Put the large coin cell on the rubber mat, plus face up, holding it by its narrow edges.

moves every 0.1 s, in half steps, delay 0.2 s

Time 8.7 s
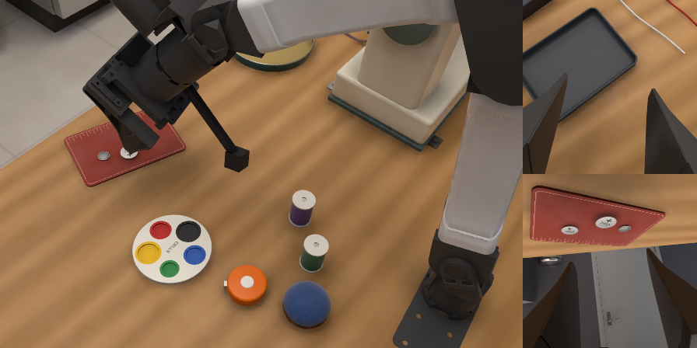C551 R473630371442579521466499406075 L423621227480574564598508520075

R527486491
hold
hold
R506500501
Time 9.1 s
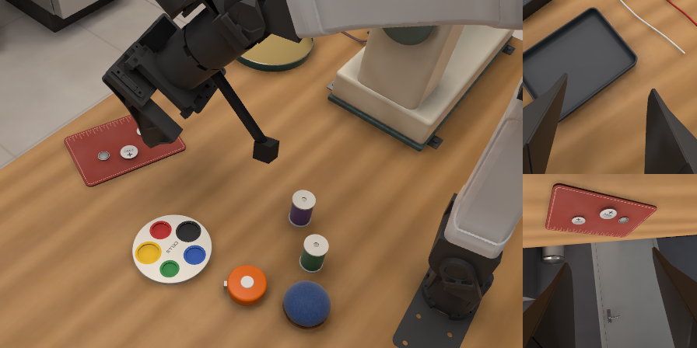C551 R478626368442579520466499406075 L423621227480574564598508520075

hold
hold
hold
hold
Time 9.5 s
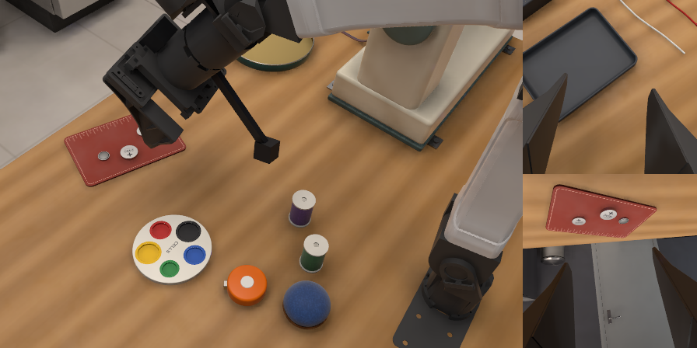C551 R478626368442579520466499406075 L423621227480574564598508520075

hold
hold
hold
hold
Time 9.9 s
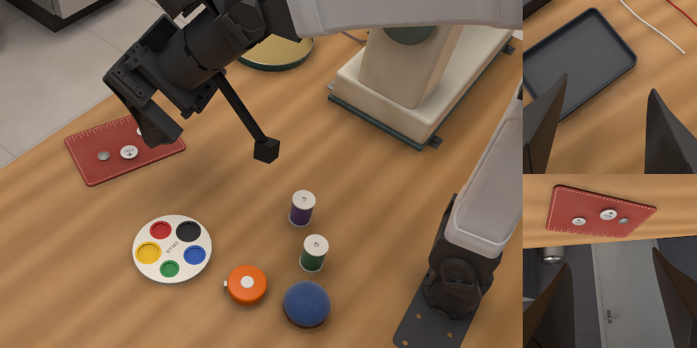C551 R478626368442579520466499406075 L423621227480574564598508520075

done
